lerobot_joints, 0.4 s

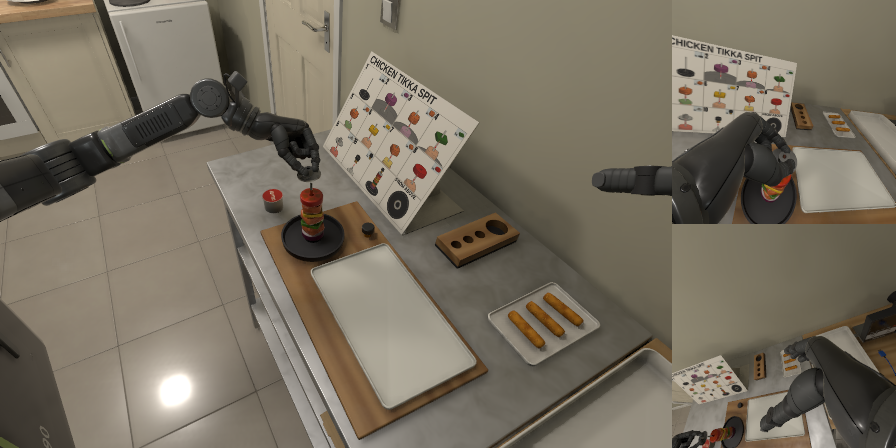R joints 91 56 -42 98 -98 90 -84, 504 -257 504, 28 77 -57, 81 -51 -29, 96, tips 15 -12 123, 21 106 124, 4 106 125, -13 107 122, -28 104 102. L joints 40 53 -27 91 90 -55 30, 547 250 213, 1 -77 -64, -100 0 -1, 3, tips 15 -33 124, 17 -57 125, 7 -45 63, -10 -43 56, -22 -42 51. Torso joints 388. Camera 189 -271 675, 45 55 -70, 78 -62 2
{"right_j1.pos": 90.8, "right_j2.pos": 56.2, "right_j3.pos": -41.6, "right_j4.pos": 97.5, "right_j5.pos": -98.1, "right_j6.pos": 89.7, "right_j7.pos": -83.9, "right_grip.pos": 100, "right_thumb_x.pos": 14.9, "right_thumb_y.pos": -11.9, "right_thumb_z.pos": 123.1, "right_index_x.pos": 21.1, "right_index_y.pos": 105.6, "right_index_z.pos": 124.2, "right_middle_x.pos": 3.9, "right_middle_y.pos": 106.2, "right_middle_z.pos": 125.3, "right_ring_x.pos": -12.6, "right_ring_y.pos": 106.7, "right_ring_z.pos": 121.6, "right_little_x.pos": -28.1, "right_little_y.pos": 104.3, "right_little_z.pos": 102.2, "left_j1.pos": 40.4, "left_j2.pos": 52.6, "left_j3.pos": -27.1, "left_j4.pos": 90.6, "left_j5.pos": 90.1, "left_j6.pos": -55.3, "left_j7.pos": 30.4, "left_grip.pos": 3, "left_thumb_x.pos": 15.2, "left_thumb_y.pos": -33.2, "left_thumb_z.pos": 123.7, "left_index_x.pos": 16.5, "left_index_y.pos": -56.7, "left_index_z.pos": 124.7, "left_middle_x.pos": 6.7, "left_middle_y.pos": -44.9, "left_middle_z.pos": 62.7, "left_ring_x.pos": -10.1, "left_ring_y.pos": -42.9, "left_ring_z.pos": 56.4, "left_little_x.pos": -21.9, "left_little_y.pos": -41.8, "left_little_z.pos": 51.1, "t1.pos": 388.2}

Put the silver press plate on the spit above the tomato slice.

{"right_j1.pos": 90.8, "right_j2.pos": 56.2, "right_j3.pos": -41.6, "right_j4.pos": 97.6, "right_j5.pos": -98.1, "right_j6.pos": 89.8, "right_j7.pos": -83.8, "right_grip.pos": 100, "right_thumb_x.pos": 14.9, "right_thumb_y.pos": -11.9, "right_thumb_z.pos": 123.1, "right_index_x.pos": 21.1, "right_index_y.pos": 105.6, "right_index_z.pos": 124.3, "right_middle_x.pos": 3.9, "right_middle_y.pos": 106.2, "right_middle_z.pos": 125.3, "right_ring_x.pos": -12.6, "right_ring_y.pos": 106.7, "right_ring_z.pos": 121.6, "right_little_x.pos": -28.2, "right_little_y.pos": 104.3, "right_little_z.pos": 102.2, "left_j1.pos": 39.8, "left_j2.pos": 52.4, "left_j3.pos": -26.9, "left_j4.pos": 90.2, "left_j5.pos": 90.9, "left_j6.pos": -55.2, "left_j7.pos": 29.3, "left_grip.pos": 0, "left_thumb_x.pos": 16.3, "left_thumb_y.pos": -42.8, "left_thumb_z.pos": 120.9, "left_index_x.pos": 17.9, "left_index_y.pos": -47.2, "left_index_z.pos": 121.1, "left_middle_x.pos": 6.6, "left_middle_y.pos": -44.8, "left_middle_z.pos": 63.1, "left_ring_x.pos": -10.2, "left_ring_y.pos": -43.1, "left_ring_z.pos": 56.2, "left_little_x.pos": -21.5, "left_little_y.pos": -41.8, "left_little_z.pos": 51.0, "t1.pos": 388.2}
